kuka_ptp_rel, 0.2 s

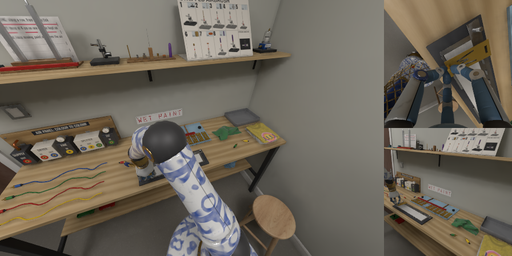R joints -31 31 -4 109 -5 32 90, 493 208 899, 17 0 -99, 52 -85 9, 3, tips 0 -8 146, 11 7 146, -7 2 145. Torso joints 541. Base. Camera 21 121 1577, 73 -27 -62, -35 -94 0

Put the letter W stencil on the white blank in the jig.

PTP_REL {A1 0.94, A2 0.06, A3 1.02, A4 -0.02, A5 0.31, A6 0.57, A7 -1.87}
GRIP(0.0)
